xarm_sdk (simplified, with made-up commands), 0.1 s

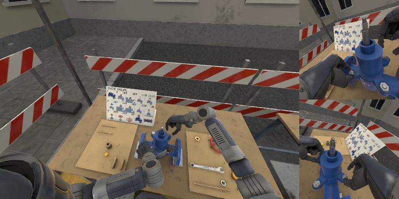R 480 -52 954, -28 20 -94, 57 83 0, 15, tips 15 26 124, 16 68 126, 7 43 75, -10 40 66, -22 40 59. L 373 51 911, 31 -18 -94, -70 -71 -10, 1, tips 16 -38 123, 15 -63 125, 7 -44 68, -10 -40 60, -21 -40 54. Base. Camera 113 12 1565, 70 12 -70, 17 -99 0
right.set_servo_cartesian([480.0, -51.8, 954.2, 179.8, -20.2, 145.7])
right.set_gripper_position(132)
right.move_thumb(14.7, 25.8, 124.3)
right.move_index(15.5, 68.0, 125.6)
right.move_middle(6.7, 43.3, 74.5)
right.move_ring(-9.9, 40.1, 65.8)
right.move_little(-21.7, 39.5, 59.0)
left.set_servo_cartesian([372.6, 50.6, 910.7, -174.1, -19.9, -46.8])
left.set_gripper_position(6)
left.move_thumb(15.8, -38.0, 123.0)
left.move_index(15.2, -63.2, 125.1)
left.move_middle(6.8, -44.0, 67.8)
left.move_ring(-9.7, -40.3, 59.7)
left.move_little(-21.3, -39.8, 54.3)
base.move(0.0, 0.0, 0.0)

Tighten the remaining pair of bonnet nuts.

right.set_servo_cartesian([480.1, -51.6, 954.0, 179.9, -20.1, 145.6])
right.set_gripper_position(134)
right.move_thumb(14.9, 25.8, 124.4)
right.move_index(15.3, 67.1, 125.6)
right.move_middle(6.6, 43.3, 74.7)
right.move_ring(-10.0, 40.1, 65.9)
right.move_little(-21.5, 39.5, 59.1)
left.set_servo_cartesian([375.7, 52.9, 911.4, -173.6, -20.1, -52.5])
left.set_gripper_position(0)
left.move_thumb(24.0, -85.9, 87.5)
left.move_index(29.2, -7.2, 81.2)
left.move_middle(6.8, -44.0, 64.8)
left.move_ring(-9.7, -41.3, 56.7)
left.move_little(-21.3, -40.8, 52.3)
base.move(0.2, 0.2, 0.0)
